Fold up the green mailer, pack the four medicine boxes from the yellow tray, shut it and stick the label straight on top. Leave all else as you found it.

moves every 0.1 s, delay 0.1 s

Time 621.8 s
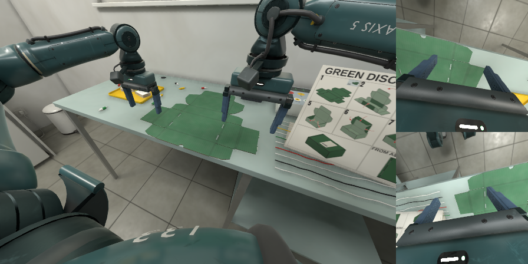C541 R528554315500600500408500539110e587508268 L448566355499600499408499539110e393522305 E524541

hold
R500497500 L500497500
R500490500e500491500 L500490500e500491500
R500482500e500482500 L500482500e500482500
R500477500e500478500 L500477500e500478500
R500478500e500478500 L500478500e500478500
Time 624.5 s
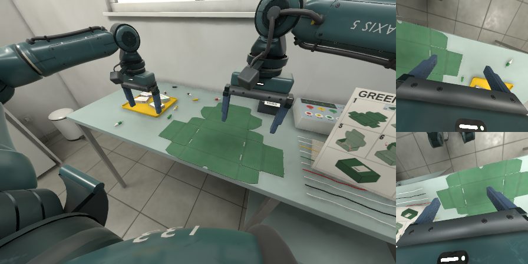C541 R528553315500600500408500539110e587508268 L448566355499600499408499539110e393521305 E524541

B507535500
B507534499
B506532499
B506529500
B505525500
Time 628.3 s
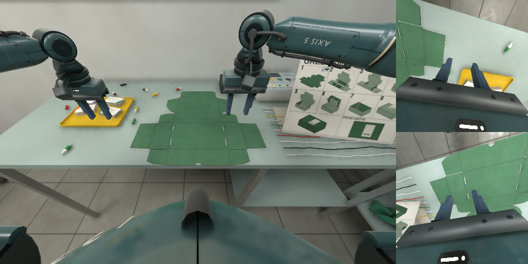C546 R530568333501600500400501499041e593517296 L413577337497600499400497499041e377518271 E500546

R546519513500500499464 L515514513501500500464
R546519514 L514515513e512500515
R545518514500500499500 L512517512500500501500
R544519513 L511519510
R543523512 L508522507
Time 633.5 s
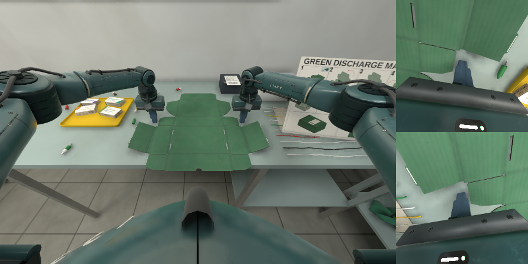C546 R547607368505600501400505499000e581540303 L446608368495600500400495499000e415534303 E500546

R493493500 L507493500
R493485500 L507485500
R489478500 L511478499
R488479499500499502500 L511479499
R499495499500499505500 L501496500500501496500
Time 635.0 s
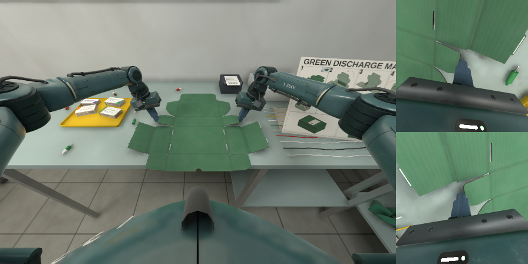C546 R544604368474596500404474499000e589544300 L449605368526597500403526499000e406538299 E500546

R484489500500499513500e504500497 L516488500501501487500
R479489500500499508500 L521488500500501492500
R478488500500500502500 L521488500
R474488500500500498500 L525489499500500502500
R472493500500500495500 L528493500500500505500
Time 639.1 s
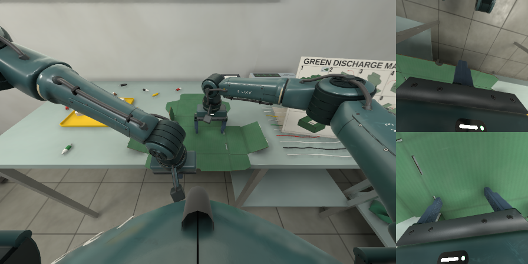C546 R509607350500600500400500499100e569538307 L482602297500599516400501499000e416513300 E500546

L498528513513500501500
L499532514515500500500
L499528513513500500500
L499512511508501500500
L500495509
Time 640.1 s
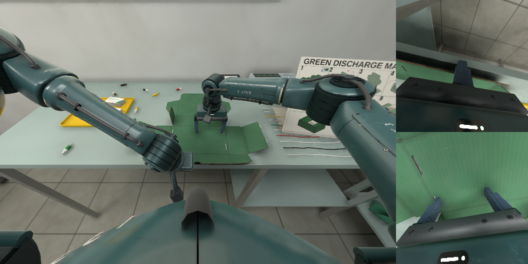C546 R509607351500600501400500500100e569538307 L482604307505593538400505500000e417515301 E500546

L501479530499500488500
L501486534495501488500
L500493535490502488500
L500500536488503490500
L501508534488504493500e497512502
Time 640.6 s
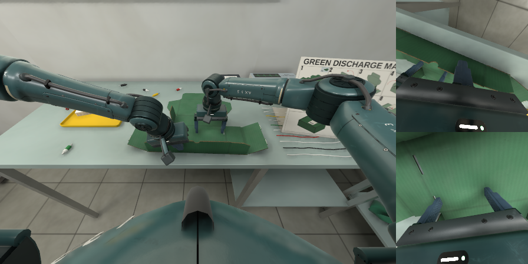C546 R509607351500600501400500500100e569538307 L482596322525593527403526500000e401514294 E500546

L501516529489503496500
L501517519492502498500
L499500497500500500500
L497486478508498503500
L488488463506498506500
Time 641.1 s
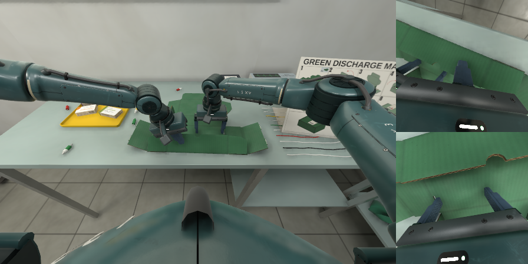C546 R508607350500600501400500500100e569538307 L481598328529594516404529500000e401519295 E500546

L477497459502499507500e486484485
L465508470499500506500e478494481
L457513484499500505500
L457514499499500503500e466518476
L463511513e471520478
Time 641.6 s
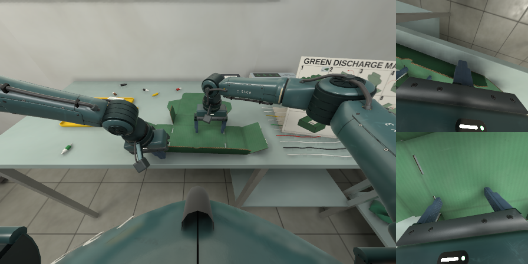C546 R509606351500600501400500500100e569538307 L464599313519596520402519500000e390514285 E500546

L473507524500500500500
L484502531501500498500
L498500534500500495500
L510499533499500492500
L521499529498500490500
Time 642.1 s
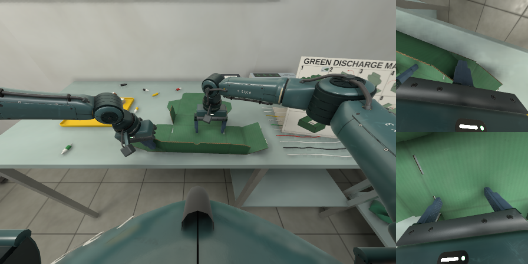C546 R509606351500600501400500500100e569538307 L455601327524595520403524500000e382521279 E500546

L528498524497501490500
L533497514497502490500e516505517
L535498503496502490500e514504514
L533500490496501492500
L529501481496501495500
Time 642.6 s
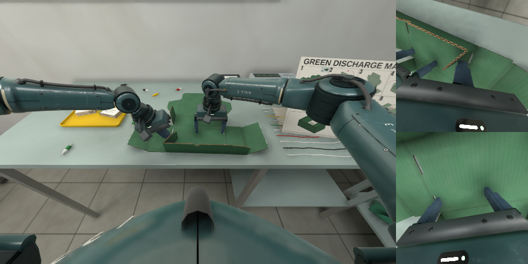C546 R509607351500600501400500500100e569538307 L472600334542590513409542500000e389524287 E500546

L526503476497502497500
L522504476497502498500
L512503485
L501501497499500501500
L483496513500499503500
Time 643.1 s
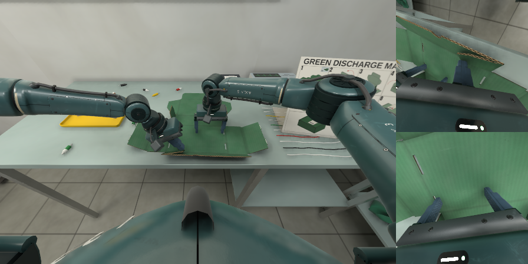C546 R509607351500600501400500500100e569538307 L482601324545589508411546500000e393525291 E500546

L467490524502499506500e488493489
L458487515502500508500e484490484
L455488500500500509500e480490479
L453491497498500508500e479493477
L451494503497501507500e483497480
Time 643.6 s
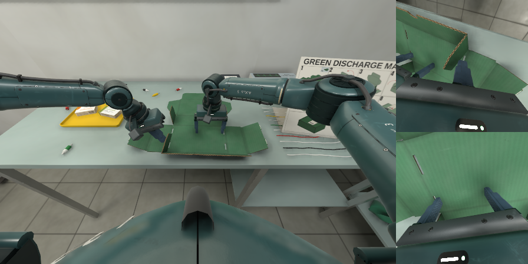C546 R509607351500600501400500500100e569538307 L462595328534594510406534500000e386522284 E500546

L452496513496501506500
L454498520496501506500
L455499522496501505500
L456501522497501504500
L459510519498501504500e499504500
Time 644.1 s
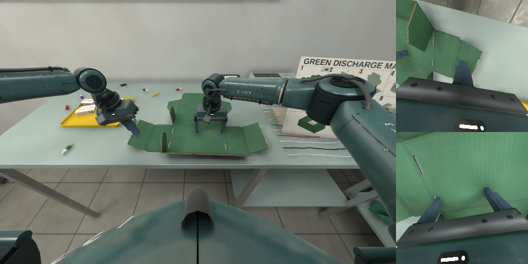C546 R509607351500600501400500500100e569538307 L436593336524597502403524500000e380522276 E500546

L465518514498500503500e500504501
L479514508
L493506503
hold
hold
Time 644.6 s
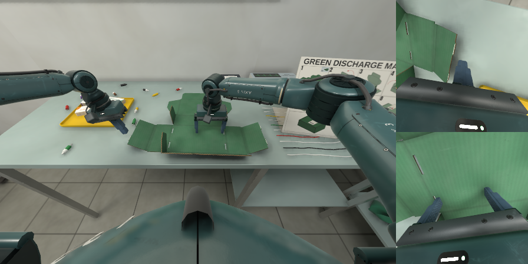C546 R509607351500600501400500500100e569538307 L424598341521598500402521500000e379524276 E500546

hold
hold
L501501500
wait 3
L507517506500502500500
L515528510500503499500
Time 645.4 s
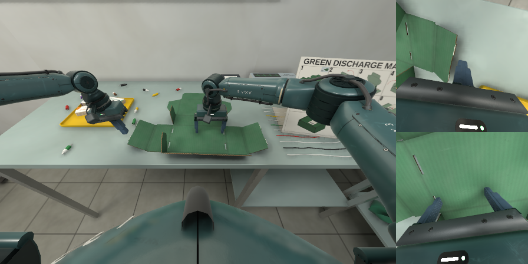C546 R509607351500600501400500500100e569538307 L424598341521598500402521500000e379524276 E500546

L523507507503501493500
L530477502506499486500
L537467500505499484500
L543471499501500487500e502493501
L546474499500500491500
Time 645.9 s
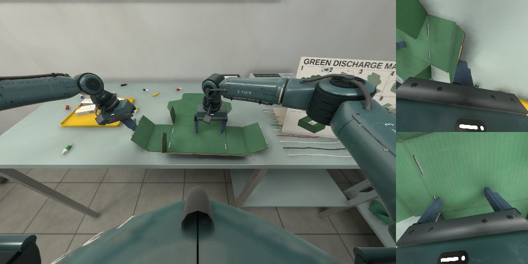C546 R509607351500600501400500500100e569538307 L438596343537593506407537503000e380527278 E500546

L543474499499500495530
L524469501499500502500
R502507498499499499460 L505464502499501508540
R502488496499500499500 L505469503499501511540e516475508
R503466495500501500500 L515479503498500513540e526474515
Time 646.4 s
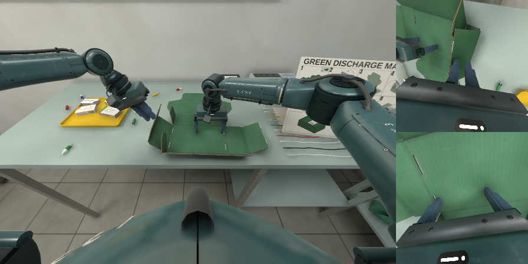C546 R508607350500600500400500500095e569538307 L453579343539592505408539503019e385519282 E500546

R503448495501502501500 L527491501498500514540e535477521
R505448490500502501460 L535501500499500514540
R513462480501502502460 L539506501499500514534
R523478469502501503460 L539508501498500513535
R529489462503500505460 L537515500499501511500
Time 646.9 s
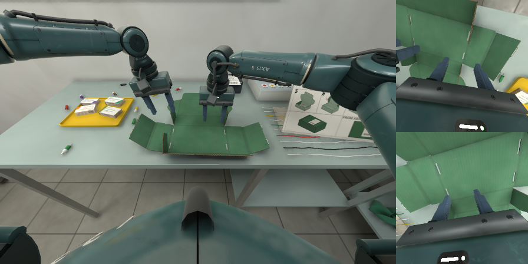C546 R512584344498600502400498503050e578526304 L469575343514599502401514502064e405508293 E500546

R530494459503500505460e552496473 L532523501499501509500
R531497459503500505500e549497469 L524532502499500505500
R531498459503500505500 L518538502500500502500
R530499458503501505500 L514541501e517517509
R528501459503501505500 L513540501
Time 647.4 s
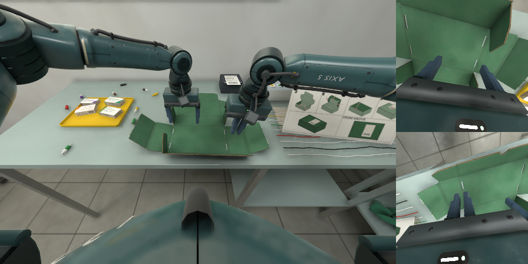C546 R529580322489599508401489503005e605524289 L484589344500600500400500503090e425513302 E500546

R518516462502500504500 L511536501
R505532469 L508532501
R495543483 L504526501
R491546496 L501519501
R493530500 L500511501
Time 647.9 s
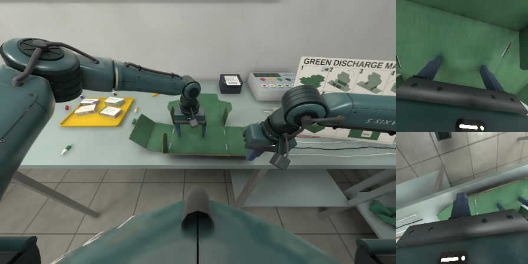C546 R536592305484598512401483503000e617532277 L490607344500600500400500503090e432523306 E500546

hold
hold
hold
hold
R500501502
R501501503
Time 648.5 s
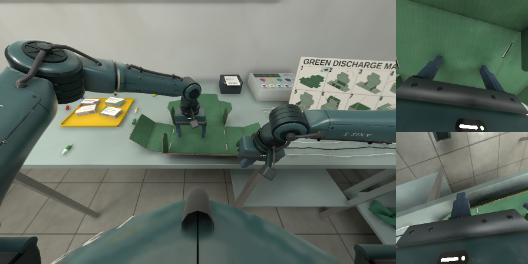C546 R534600305484598511401483503000e616535279 L490607345499600500400499503090e432523307 E500546

R501501503
hold
hold
R501503517505500500500
R503505531510501501500e500500500
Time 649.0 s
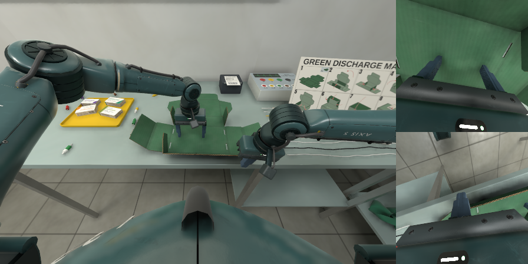C546 R535600306484598512401483503000e616535279 L490607345499600500400499503090e432523307 E500546

R509504535508501502500
R514503537503500502500
R508506538499500504500
R500509537497501507500
R487511534496500509500
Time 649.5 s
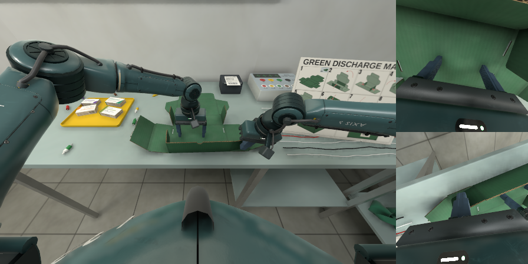C546 R537599325478595521403477502000e616535279 L490607346499600501400499502090e433524307 E500546

R474501528497499510500
R467497518497499511500
R465497507497499511500
R465499493497498508500e489503511
R468501483496498505500e491501509
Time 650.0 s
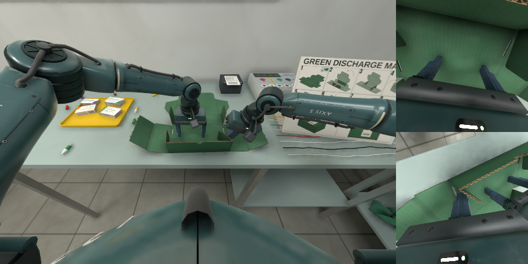C546 R522600333460590514409459502000e609539287 L490607345499600500400499502090e432523306 E500546

R472503477496498504500e492502507
R477504476497498503500
R487504485498499501500
R497499495498500500540
R502479499499500500500
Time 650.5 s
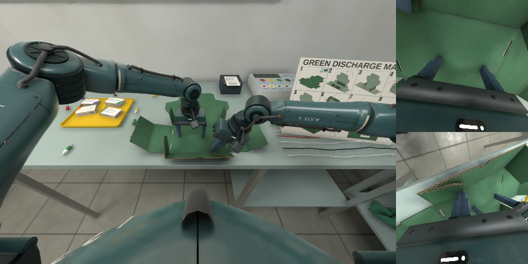C546 R510601323455589508411455502000e604541290 L490608345499600500400499502090e432524306 E500546

R507459499499500500540
R516454502495504503540
R523461505489509507540
R529476509484514510540
R532489512480518512540
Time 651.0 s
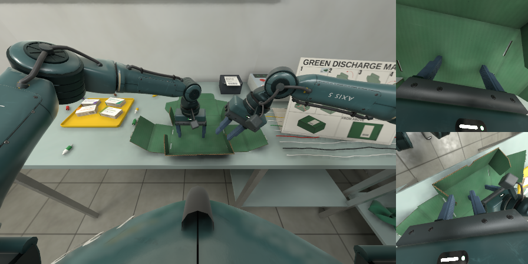C546 R518581324450586503415450515041e610535285 L490608345499600500400499503090e433524307 E500546

R533496513478519513540
R531498514479519513540
R524499517479519513540
R516501521479519513538e502507497
R506504525479519512500e496508505
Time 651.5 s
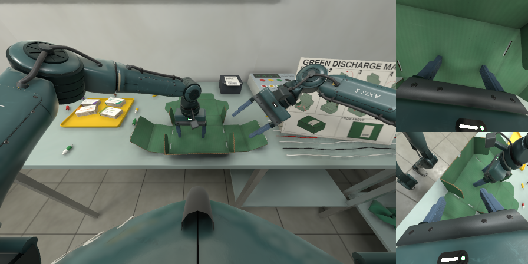C546 R535578333427568493446450568090e618540275 L490608345499600500400499503090e432524306 E500546

R497507527479519512500e492511510
R493509529478519513500e489511513
R493509530479520513500
R493509530479520513500
R493508531479519513500
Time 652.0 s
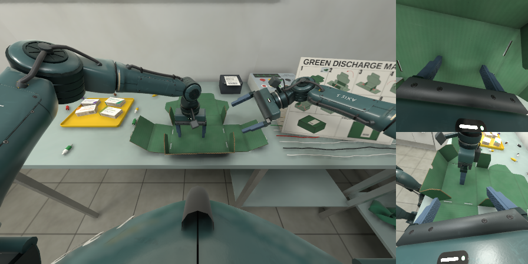C546 R532581347413549498483473595110e614545280 L490608345499600500400499503090e432524306 E500546

R493509531479519513500
R493509531479520512500
R493510532480519512500
R490512531482518512500
R478519526486513509500
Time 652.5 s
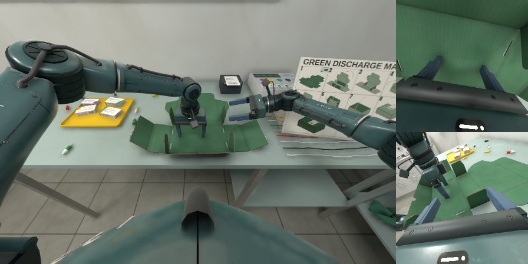C546 R528586364406529516520514597110e607553286 L490608345499600500400499503090e432524306 E500546

R468523519492507505500
R476517511
hold
hold
hold
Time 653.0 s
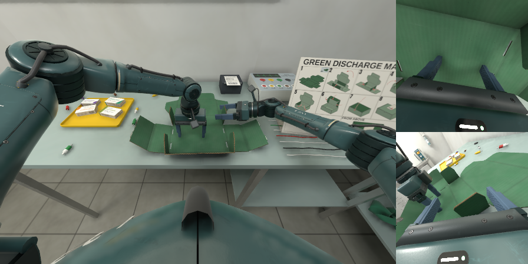C546 R518593370406525522528526592110e598560291 L490608345499600500400499503090e432524306 E500546

hold
hold
R500502501
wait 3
R498500496499495500500
R497497490499490500500
R498490487498490500500
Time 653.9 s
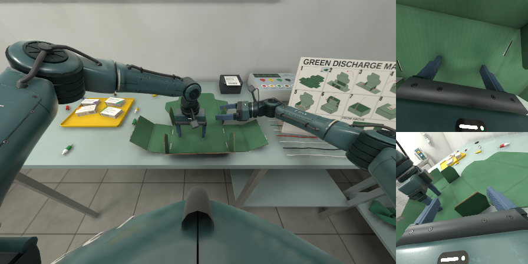C546 R518593369405525519525526593110e598560291 L490608345499600500400499503090e432524306 E500546

R499486483496492500500
R500486479496492501500e510488497
R501488475497490501500
R501492472498490500500
R500498470500490500500
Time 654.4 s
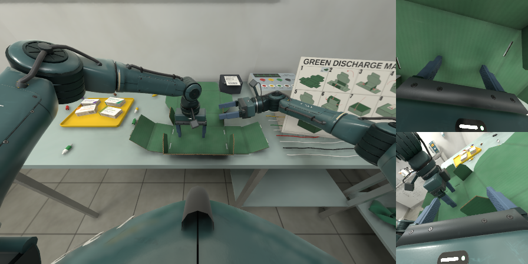C546 R518585360403525502510529595110e600554291 L490607345499600500400499503090e432523306 E500546

R501504467502491499500
R501510466504492499500
R501515467505495499500
R501518472504498499500
R502515483501499499500
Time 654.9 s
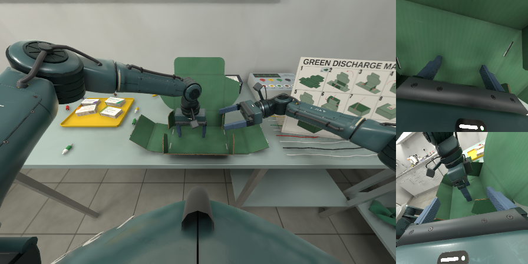C546 R518583344403525492497518598110e608554284 L490607345499600500400499503090e433524307 E500546

hold
hold
hold
R499510502503503500500
R498512503509505502500
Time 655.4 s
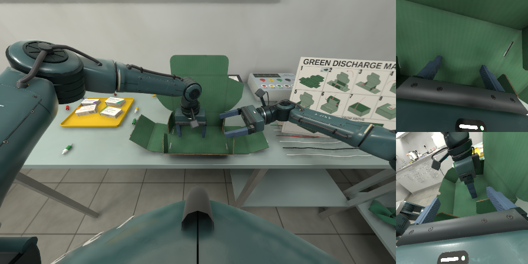C546 R519585339403525492496514599110e611555282 L490607345499600500400499503090e433524307 E500546

R499511502506504502500
R500512501501502500497
R500513501499500500500
R500514503500500501477 L499508500500500499460
R500516505502500501500 L499488499500499499500e495488497
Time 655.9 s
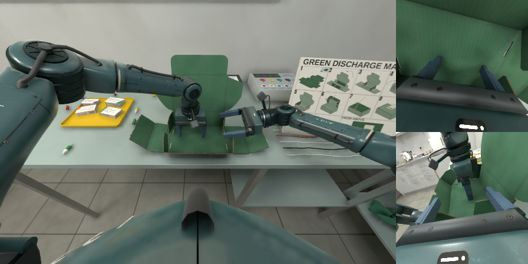C546 R518586340402521499500505600107e612557280 L490608345499600500400499503090e433524307 E500546

R500517504503500500468 L500466497e493476494
R501518503505501500500 L499448498500499499500e490471492
R501518503508501500470 L494449497500499499460e486473490
R500517501507500499500e498505499 L479461499500499496460e472480488
R500514499504500499485e500502499 L463474501500499494464
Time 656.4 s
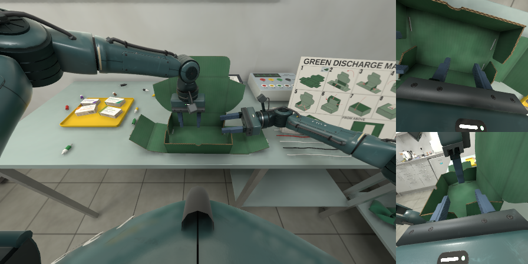C546 R518588343401516501500496600054e610561280 L488589343501600501400501502049e428512303 E500546

R500512499502501498500 L453485504501499492500
L451494504501500492500
L450497504501500492500e452508479
L449498504501500492500e455508476
L449497504501500491500e458512474
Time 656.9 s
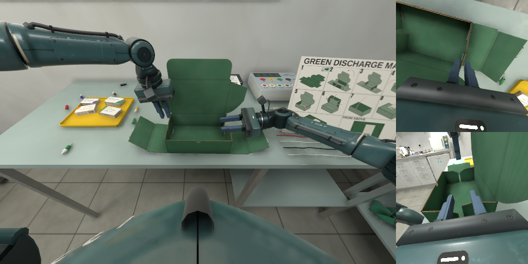C546 R518589343401517502501492600038e610560279 L464580344515599503401515501013e402511293 E500546

L449497504501499491500e463513474
L450497505501499492500e469513475
L450498505501500492500e473513475
L451502505501500492500
L456509505501500492500
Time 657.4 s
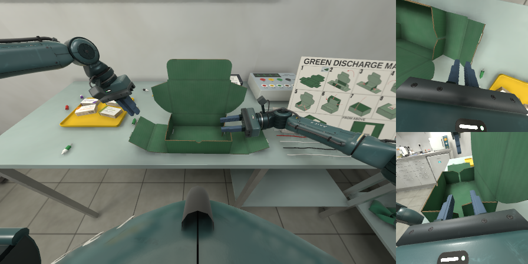C546 R518589343401517502501492600038e610560279 L436578346532595505405532501013e382518278 E500546

L479526505500500495500
L502539505500500498500
L509529504
hold
hold
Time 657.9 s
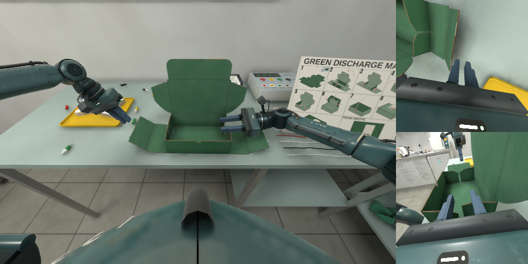C546 R518589343401517502501492600038e610560279 L426591348540592506408540501013e378527276 E500546

hold
L503510501499500501494e503500504
L506520501499500503500e506501508
L507523502499500504500e507502509
L507520502
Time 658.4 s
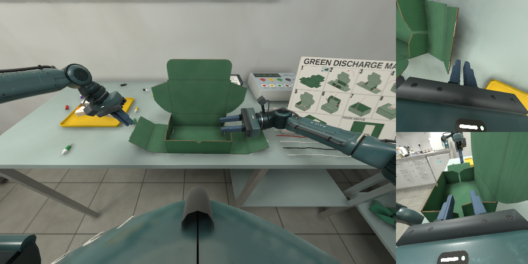C546 R518589343401517502501492600038e610560279 L428595348538593505407538501004e380527277 E500546

L510509501500499498500
L515495501502499494511
L520483501506498492500
L523476501509496491526
L527476501510495491500
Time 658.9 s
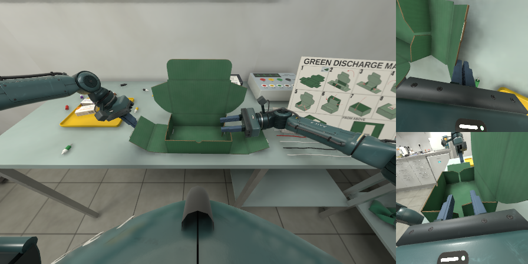C546 R518589343401517502501492600039e610560279 L435596349542590510410543500004e380528278 E500546

L531482501510494493540e495494492
L534490501509494494538e501493500
L534496501509494495540
L531502502508495495535
L529506501507495495538
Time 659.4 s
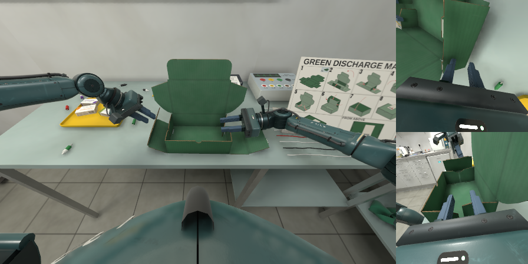C546 R518589343401517502501492600038e610560279 L452588349551580532416554500034e378525275 E500546

L528506500506496497500
L527503500505497500516
L523501500504497503500
L517501500504497506486e517486514
R501510499499500499500 L511503500503498509500
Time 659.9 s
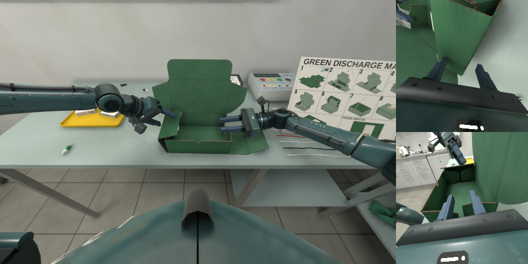C546 R518589343401517502501492600037e610561280 L466589349550574545417556501068e383523281 E500546

L508504501502499511481
L506507501502499514500
L505510501502499517500
L504516501501499518500
L502520501500499518497
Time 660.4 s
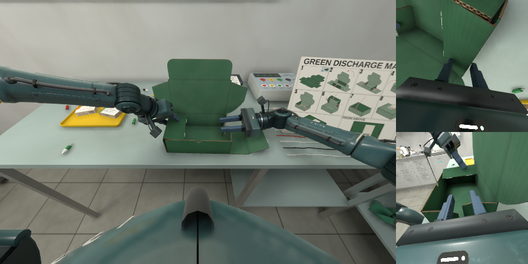C546 R518589343401516502501492600037e610561280 L471591349531581550406535501041e393517289 E500546

L500522501499500518500e531495518
L499522501499500517497
L498518501499500513500
L497513501499500509490e513507508
L494509501500500506485e502506503
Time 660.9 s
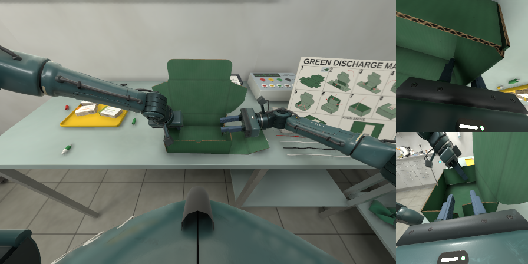C546 R518589343401516502501492600038e610561280 L471601349505586550400505501035e408515298 E500546

L493510501500500502490
L494510500499499500490
L494510500498499500490
L496509500498500500492
hold
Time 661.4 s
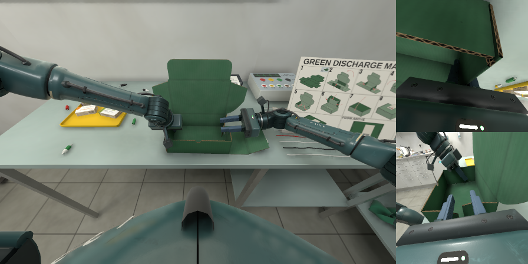C546 R518589343401516502501492600038e610561280 L469603350501586551400500501014e408517298 E500546

L499507500499499500495
hold
hold
L500508500
L500513500e500513503
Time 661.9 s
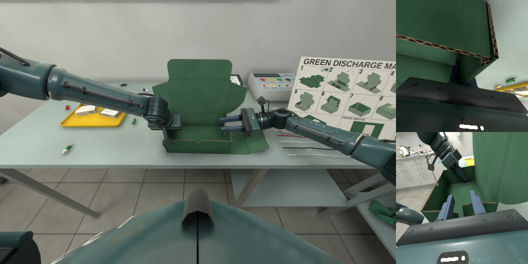C546 R518589343401516502501492600038e610561280 L468603350501586551400500501009e408517298 E500546

L500519500e496520503
L499525500e499522504
L500529500498499500504
R500510499 L500530500
L500529500498499499510
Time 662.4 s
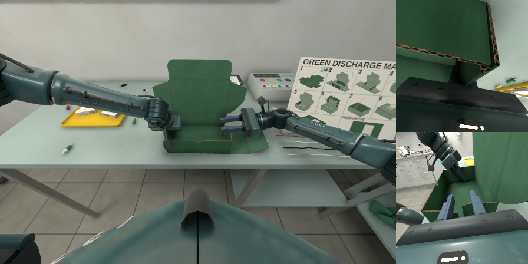C546 R518589344401517503501491600037e610561281 L468604351500586552400499501009e407521299 E500546

hold
L499525502
L498525503
L498523503
L498516503503499502493
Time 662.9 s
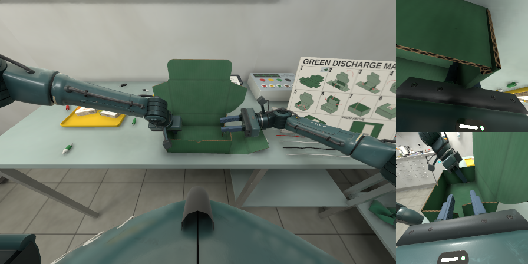C546 R518589344401517503501491600037e610561281 L469605350502588548400502501019e406522299 E500546

L498509503
L498507504
hold
hold
L499510502
